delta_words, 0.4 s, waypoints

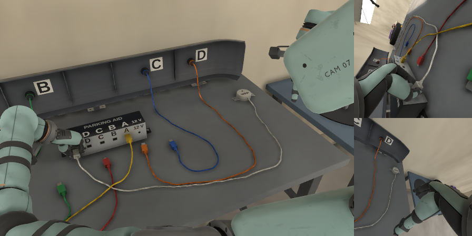R 285 365 599, 0 100 0, 35 0 94, 81, tips 13 -10 103, 18 89 104, 3 90 105. L -309 577 599, -12 95 27, -92 0 -40, 4, tips 14 -28 104, 13 -52 105, 6 -37 53. Camera 619, -1 60 80, 100 2 0

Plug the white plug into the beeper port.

R down 1 away 1 tipaway 0 L left 6 down 1 away 8 tipaway 0 close 4t503465480i508536478m500500501
